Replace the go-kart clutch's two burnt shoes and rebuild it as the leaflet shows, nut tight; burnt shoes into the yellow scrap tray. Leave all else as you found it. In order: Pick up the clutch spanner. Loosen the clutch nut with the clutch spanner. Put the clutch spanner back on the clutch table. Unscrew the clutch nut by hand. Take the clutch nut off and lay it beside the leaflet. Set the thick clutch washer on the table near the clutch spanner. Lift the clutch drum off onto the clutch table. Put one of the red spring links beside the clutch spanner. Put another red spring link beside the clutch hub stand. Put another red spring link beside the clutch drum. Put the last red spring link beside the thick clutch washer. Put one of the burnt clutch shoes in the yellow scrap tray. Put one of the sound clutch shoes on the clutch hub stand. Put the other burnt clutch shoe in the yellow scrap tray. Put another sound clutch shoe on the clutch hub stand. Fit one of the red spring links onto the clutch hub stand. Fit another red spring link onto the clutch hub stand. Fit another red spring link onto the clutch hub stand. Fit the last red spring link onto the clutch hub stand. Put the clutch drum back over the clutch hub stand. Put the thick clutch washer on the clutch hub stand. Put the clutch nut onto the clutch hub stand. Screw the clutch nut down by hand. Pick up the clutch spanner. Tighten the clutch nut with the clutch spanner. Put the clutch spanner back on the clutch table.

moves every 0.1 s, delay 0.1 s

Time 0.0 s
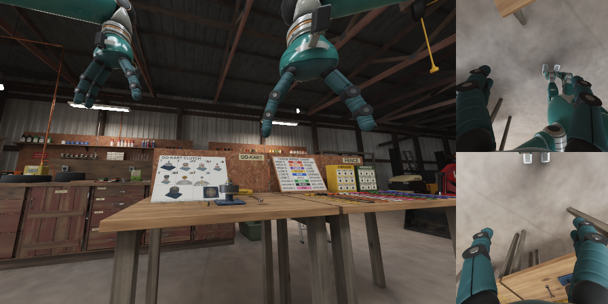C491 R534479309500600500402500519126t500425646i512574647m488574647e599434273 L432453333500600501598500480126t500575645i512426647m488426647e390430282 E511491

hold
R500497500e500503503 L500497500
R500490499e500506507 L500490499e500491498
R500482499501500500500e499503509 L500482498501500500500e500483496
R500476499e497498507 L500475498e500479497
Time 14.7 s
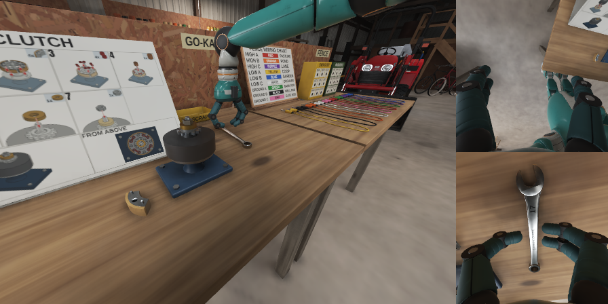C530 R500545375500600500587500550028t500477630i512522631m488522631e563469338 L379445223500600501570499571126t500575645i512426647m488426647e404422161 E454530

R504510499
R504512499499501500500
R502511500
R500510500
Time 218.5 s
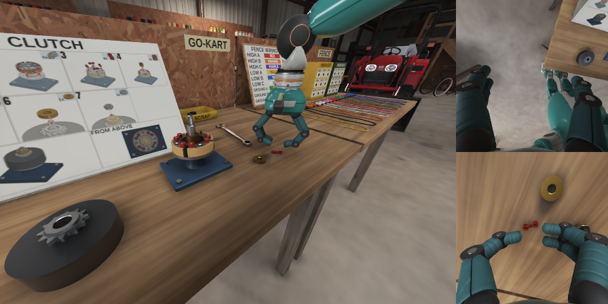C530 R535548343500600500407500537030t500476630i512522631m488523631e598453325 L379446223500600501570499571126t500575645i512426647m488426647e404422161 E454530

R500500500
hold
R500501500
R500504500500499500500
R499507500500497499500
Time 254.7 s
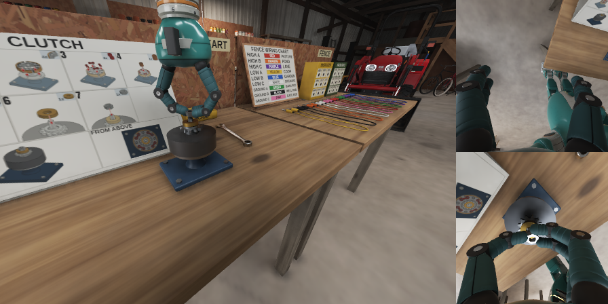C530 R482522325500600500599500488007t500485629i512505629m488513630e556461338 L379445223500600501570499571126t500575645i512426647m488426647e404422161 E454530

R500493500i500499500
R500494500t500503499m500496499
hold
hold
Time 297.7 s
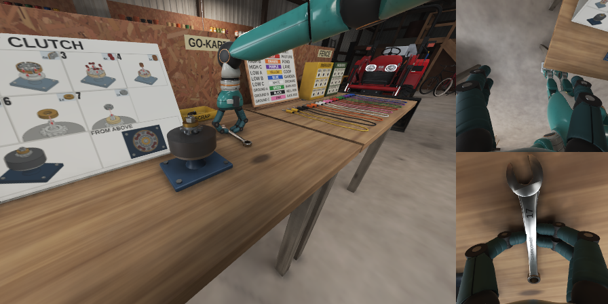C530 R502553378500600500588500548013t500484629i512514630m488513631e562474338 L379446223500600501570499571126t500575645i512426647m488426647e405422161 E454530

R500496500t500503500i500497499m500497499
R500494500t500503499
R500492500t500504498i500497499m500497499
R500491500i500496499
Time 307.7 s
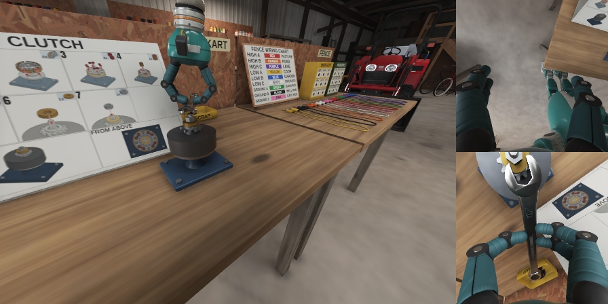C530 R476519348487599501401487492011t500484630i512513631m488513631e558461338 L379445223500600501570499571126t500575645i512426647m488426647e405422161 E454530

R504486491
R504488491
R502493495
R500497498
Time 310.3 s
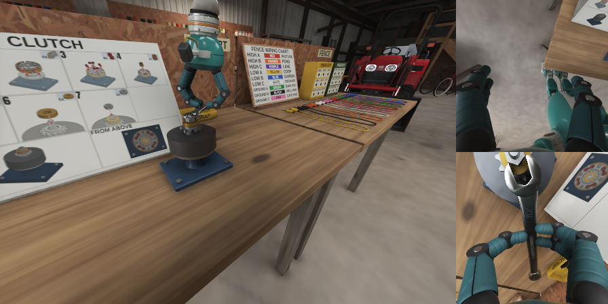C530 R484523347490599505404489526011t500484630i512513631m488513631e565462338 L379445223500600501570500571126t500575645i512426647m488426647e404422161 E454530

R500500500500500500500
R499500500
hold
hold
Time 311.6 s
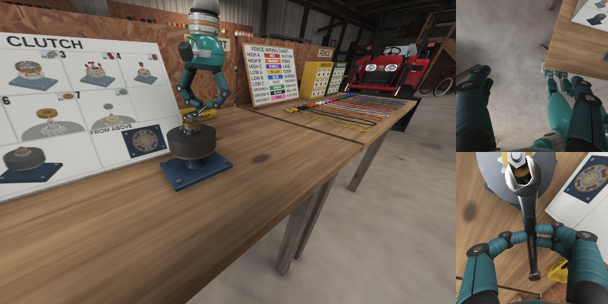C530 R484523347490599504404489526011t500484630i512512631m488513631e565462338 L379445223500600501570500571126t500575645i512426647m488426647e404422161 E454530

R497499496
R498499495
R500499499500500500500
hold
Rt500513491m500489495
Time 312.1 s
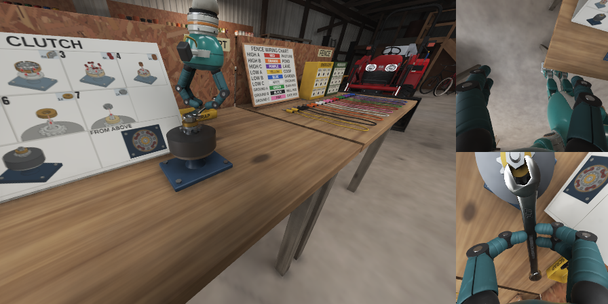C530 R484523347490599504404489525011t500484630i512512631m488513631e565462338 L379445223500600501570500571126t500575645i512426647m488426647e404422161 E454530

hold
hold
hold
hold
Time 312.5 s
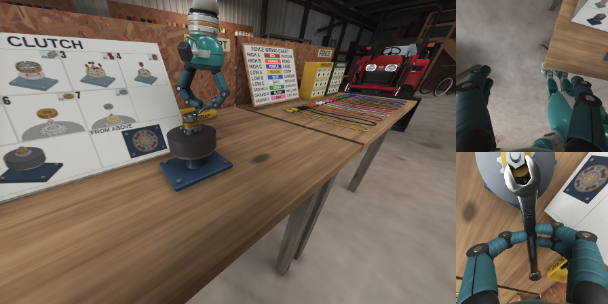C530 R484523347490599505404489525011t500484630i512512631m488513631e565462338 L379445223500600501570500571126t500575645i512426647m488426647e404422161 E454530

hold
R501499498
R502499498500501500500
R501499497
R499500497
R497500497
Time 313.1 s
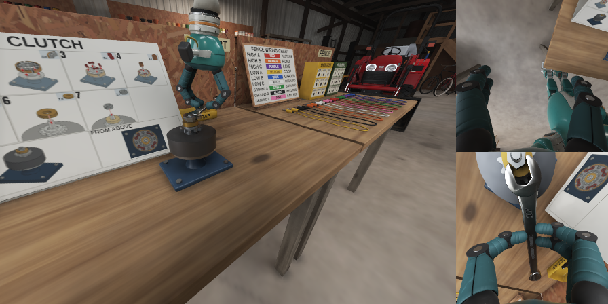C530 R485523347490599505404489526011t500484630i512512631m488513631e565462338 L379445223500600501570500571126t500575645i512426647m488426647e404422161 E454530

R496499496
R497499495
R499499494
R500499499500500500500
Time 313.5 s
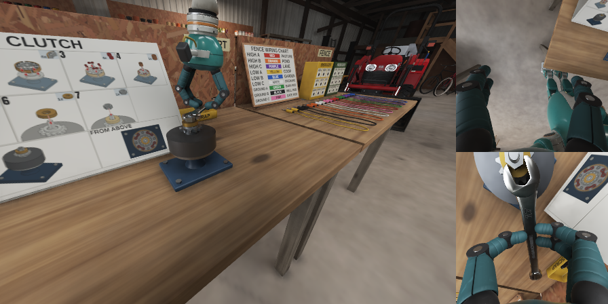C530 R484523347490599505404489526011t500484630i512512631m488513631e565462337 L379445223500600501570500571126t500575645i512426647m488426647e404422161 E454530

hold
hold
hold
hold
hold
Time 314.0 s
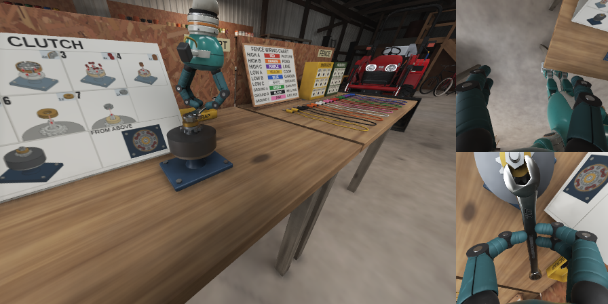C530 R484523347490599505404489526011t500484630i512512631m488513631e565462338 L379445223500600501570500571126t500575645i512426647m488426647e404422161 E454530

R499498503
R500496507499500500500
R500491505
R500486500
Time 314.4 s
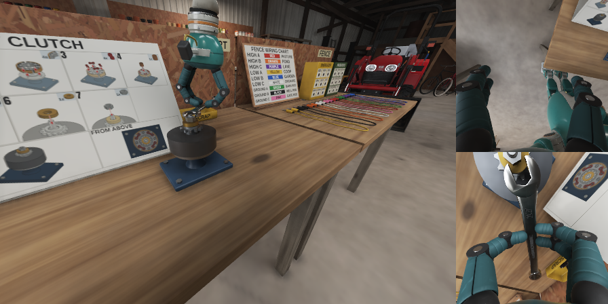C530 R484521349490599504404489526011t500484630i512512631m488513632e565462338 L379445223500600501570499571126t500575645i512426647m488426647e404422161 E454530

R500484494
R501485491
R501486490
R500488491
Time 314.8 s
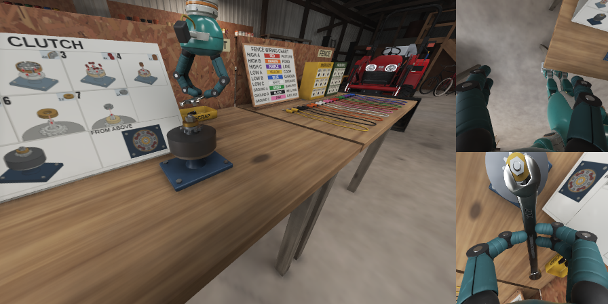C530 R484515345490599505404489526011t500484630i512512631m488513632e565459338 L379445223500600501570499571126t500575645i512426647m488426647e404422161 E454530

R500493495
R500497498
hold
hold
R502501500500503500500
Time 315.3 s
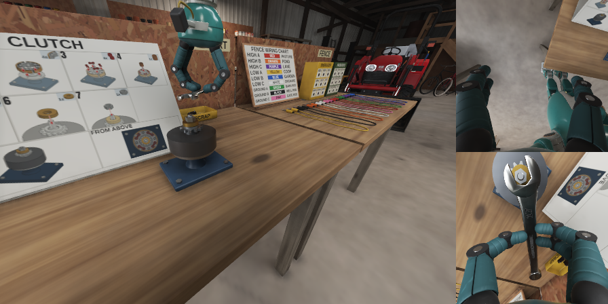C530 R484513344490599505404489526011t500484630i512512631m488513632e565458337 L379445223500600501570499571126t500575645i512426647m488426647e404422161 E454530

R504503500500507500500
R508505500501510500500
R510506501501513500500
R512507501500515501500
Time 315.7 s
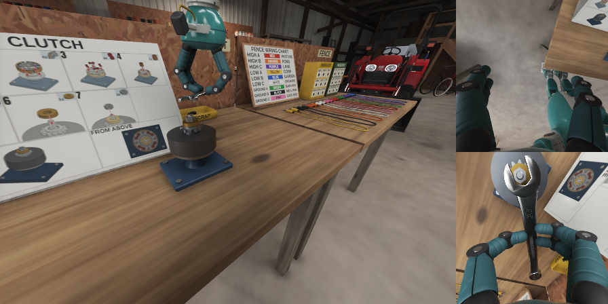C530 R487515344490599506408489537011t500484630i512512631m488513632e568459337 L379445223500600501570499571126t500575645i512426647m488426647e405422161 E454530

R512508501500515501500
R511507501501514500500
R510507502501514500500
R508507501500510500500
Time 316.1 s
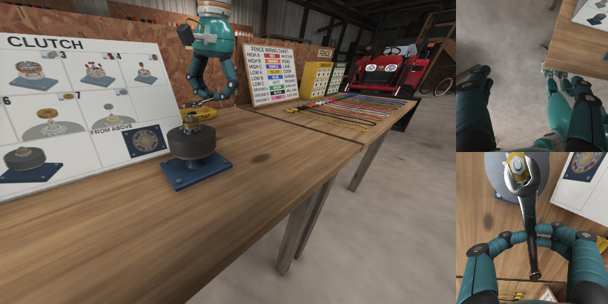C530 R492518345491599509418488556011t500484630i512512631m488513632e572459336 L379445223500600501570499571126t500575645i512426647m488426647e404422161 E454530

R505508501500506500500
R502509501
R501509500
R500505499
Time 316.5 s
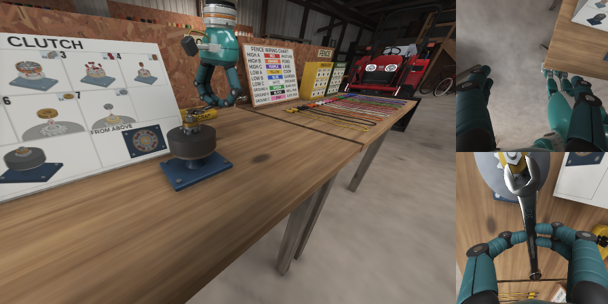C530 R493522345492599510423487563011t500484630i512512631m488513632e573460336 L379445223500600501570499571126t500575645i512426647m488426647e404422161 E454530

hold
R500500500
hold
hold
R499500498
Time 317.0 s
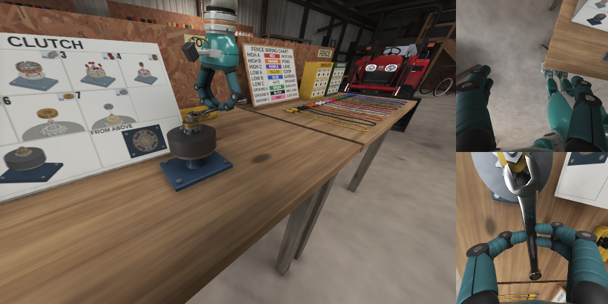C530 R493523345492599510423487563011t500484630i512512631m488513632e573460336 L379445223500600501570499571126t500575645i512426647m488426647e404422161 E454530

R499500496
R498500495
R497500494
R497499494
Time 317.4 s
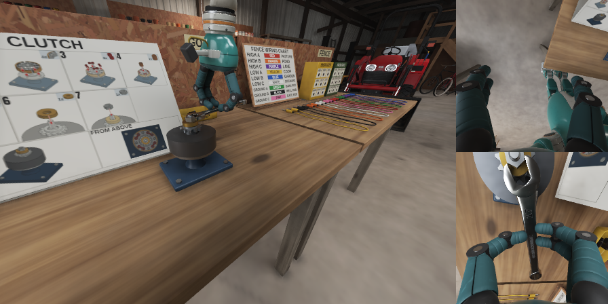C530 R493523344492599510423487563011t500484630i512512631m488513632e572460336 L379445223500600501570500571126t500575645i512426647m488426647e404422161 E454530

R499499500
hold
hold
hold
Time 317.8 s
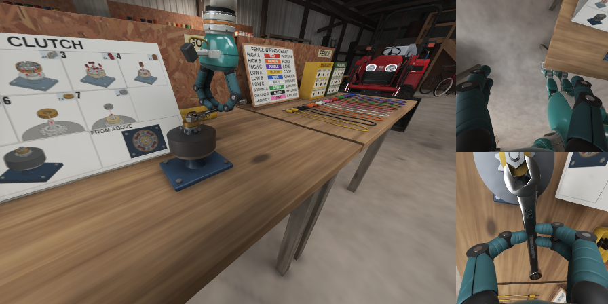C530 R493523344492599510423488563011t500484630i512512631m488513632e573460336 L379445223500600501570499571126t500575645i512426647m488426647e404422161 E454530

hold
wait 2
R500499499
R500499498
Ri500490494m500489493
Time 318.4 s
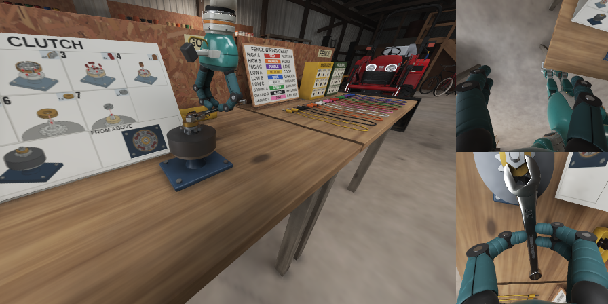C530 R493523344492599510423487562011t500484630i512512631m488513632e573460336 L379445223500600501570500571126t500575645i512426647m488426647e404422161 E454530

R499499498
R497499498
hold
R496499497
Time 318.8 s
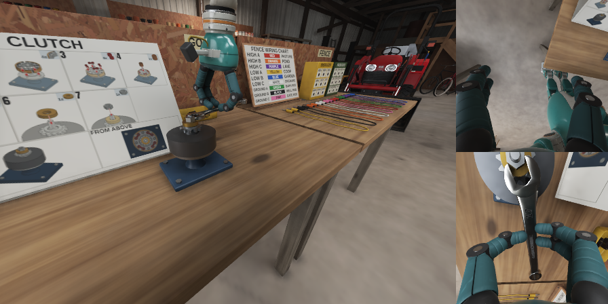C530 R493523344492599510423487563011t500484630i512512631m488513632e572460336 L379445223500600501570500571126t500575645i512426647m488426647e404422161 E454530

hold
R499499499500500500500
hold
hold
R499500499
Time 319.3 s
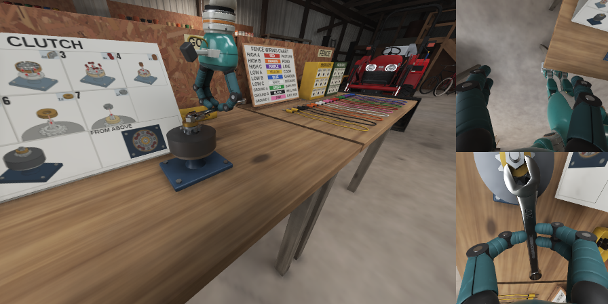C530 R493523344492599510423487562011t500484630i512512631m488513632e572460336 L379445223500600501570500571126t500575645i512426647m488426647e404422161 E454530

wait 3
R500499499
R501499498
R500499497
hold
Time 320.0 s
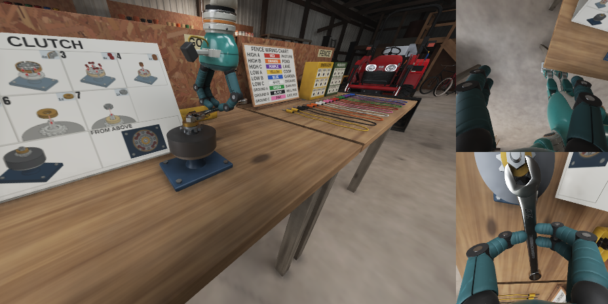C530 R493523344492599510423487563011t500484630i512512631m488513632e573460336 L379445223500600501570500571126t500575645i512426647m488426647e404422161 E454530

R498500497
R496500498
R495500498
R495499497
